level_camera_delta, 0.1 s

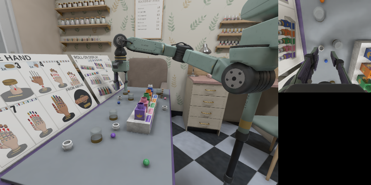R -100 173 696, 1 100 -1, 98 -1 -22, 37. Base. Camera 263, 0 28 96, 100 -1 0

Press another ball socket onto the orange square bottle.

R487516503501500501500 B500500500
